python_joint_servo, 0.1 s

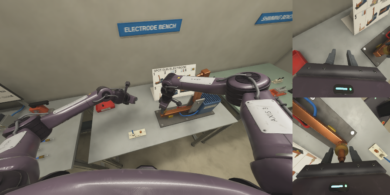R joints 88 19 -116 73 -64 6 -95, 543 -118 135, 0 0 -100, -87 49 0, 52. L joints 49 45 -65 99 -42 -35 -94, 598 113 194, 58 -27 -77, -42 -91 0, 36. Torso joints 937. Base. Head 2 50. Camera 135 3 764, 64 2 -77, 3 -100 0
right.servo_j([1.544, 0.335, -2.019, 1.278, -1.125, 0.097, -1.653])
right.gripper.move(0.052)
left.servo_j([0.864, 0.784, -1.133, 1.721, -0.726, -0.611, -1.633])
left.gripper.move(0.036)
torso.move(0.937)
base.move(0.000, 0.000, 0.000)
head.move(0.032, 0.871)

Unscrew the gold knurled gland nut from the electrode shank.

right.servo_j([1.485, 0.362, -1.914, 1.269, -1.189, 0.020, -1.217])
